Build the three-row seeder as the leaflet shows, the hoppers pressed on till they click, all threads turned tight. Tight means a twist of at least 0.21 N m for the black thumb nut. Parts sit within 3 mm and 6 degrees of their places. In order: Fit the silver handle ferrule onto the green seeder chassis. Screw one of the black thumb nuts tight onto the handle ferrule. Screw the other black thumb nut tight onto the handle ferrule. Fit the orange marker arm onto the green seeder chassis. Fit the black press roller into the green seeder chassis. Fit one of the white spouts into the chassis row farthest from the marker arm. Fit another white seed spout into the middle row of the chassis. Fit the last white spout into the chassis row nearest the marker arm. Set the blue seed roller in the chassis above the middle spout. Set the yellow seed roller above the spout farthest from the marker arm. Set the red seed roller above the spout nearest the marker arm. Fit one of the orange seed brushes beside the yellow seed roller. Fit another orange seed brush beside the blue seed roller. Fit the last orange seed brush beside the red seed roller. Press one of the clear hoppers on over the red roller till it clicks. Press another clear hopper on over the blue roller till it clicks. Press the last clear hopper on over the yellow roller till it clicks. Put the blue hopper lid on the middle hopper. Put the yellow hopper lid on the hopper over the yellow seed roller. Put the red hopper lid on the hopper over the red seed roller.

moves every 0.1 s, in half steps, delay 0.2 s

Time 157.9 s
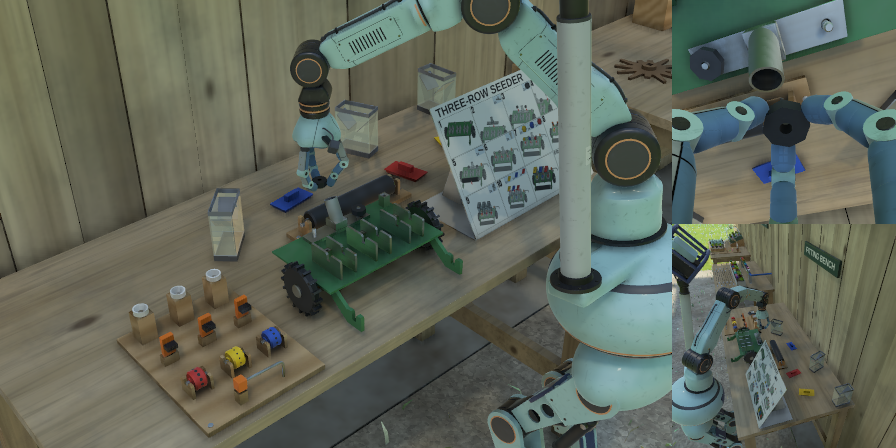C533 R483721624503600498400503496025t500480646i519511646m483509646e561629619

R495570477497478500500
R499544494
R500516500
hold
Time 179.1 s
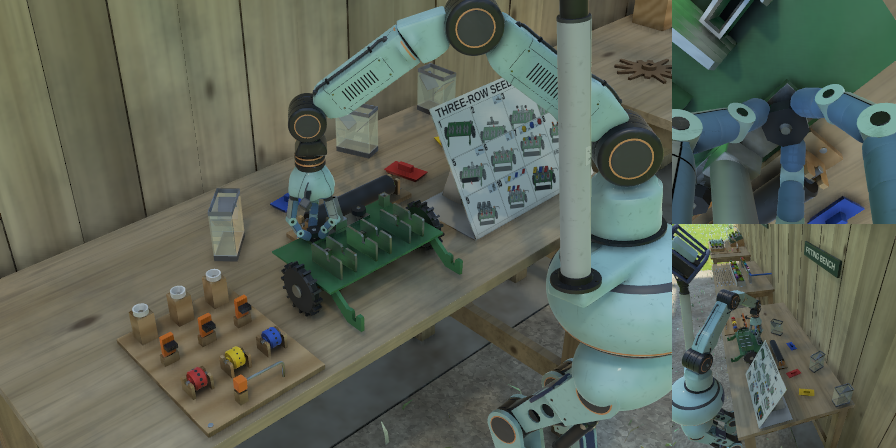C533 R481741613501600500419501558024t500481645i520502645m487515645e555636615

Rt500504499i493500498m504494498
Rt500499500i501501500m499501500
Rt500497500i502502500m497501500
R499498502t500495500i503503500m495502500
hold
Ri502502500
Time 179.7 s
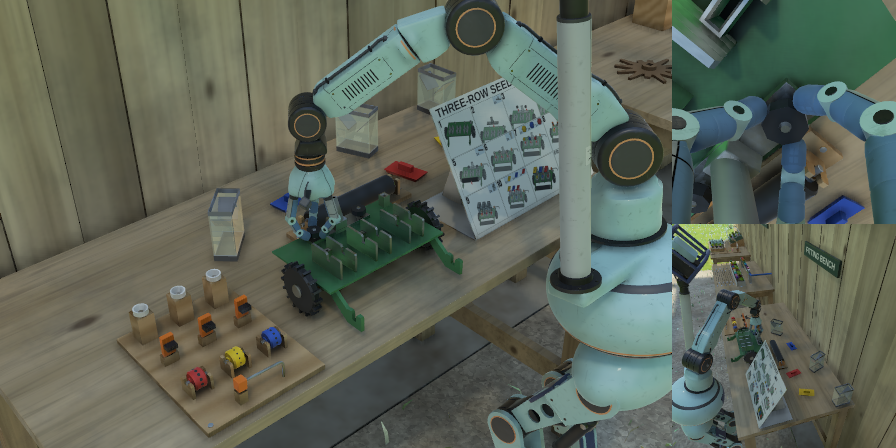C533 R481741614501600500419501559030t500477646i523503645m485517645e555636615

Ri501504500m497500500
R501500498500494500500t500499501i500506501m496498501
R500500500500464500500t500498501i500507501m495497501
R500500500500432500500i500505501m496497501
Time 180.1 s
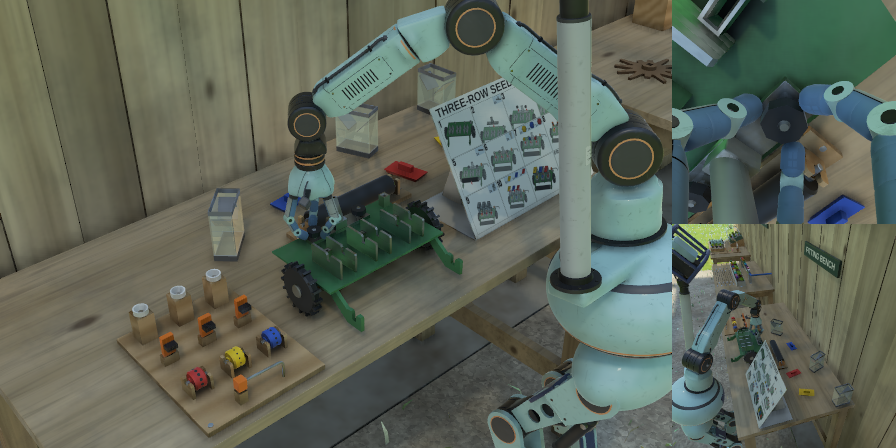C533 R481741614501600500416501554036t500474646i525509646m480517646e555636615

R500502500500418500500t500498500i500503500m497498500
R500500500500414500500i500502500m498499500
R500500500500414500500
R500500500500420500500
